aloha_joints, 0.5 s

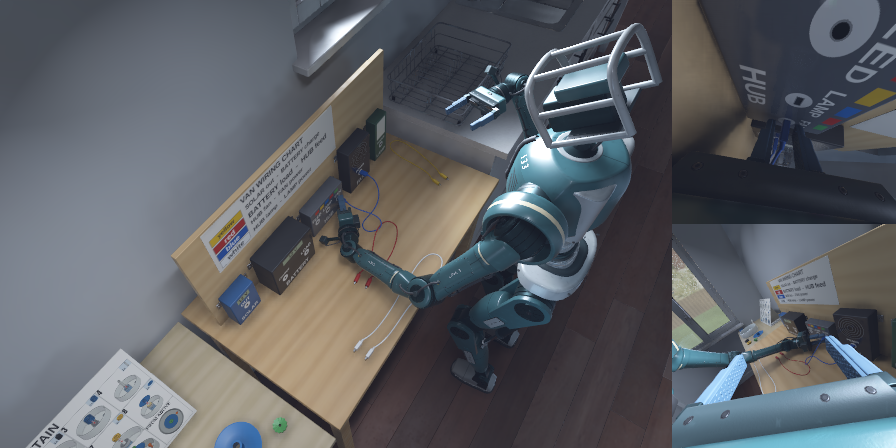R joints 9 17 15 140 -94 83 -12, 366 -128 336, 42 90 -16, 87 -44 -23, 110. L joints 28 25 -33 57 -33 37 -25, 627 160 59, 71 -71 -2, 3 0 100, 25. Torso joints 451. Base. Camera -8 919 1314, 39 -44 -81, -81 -58 -7
[0.489, 0.434, -0.574, 0.991, -0.579, 0.642, -0.431, 0.23, 0.153, 0.295, 0.268, 2.441, -1.637, 1.447, -0.209, 1.00, 0.451, 0.000, 0.000, 0.000]

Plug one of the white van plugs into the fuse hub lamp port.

[0.446, 0.483, -0.561, 1.072, -0.571, 0.623, -0.415, 0.23, 0.153, 0.295, 0.267, 2.443, -1.638, 1.447, -0.208, 1.00, 0.451, 0.000, 0.000, 0.000]
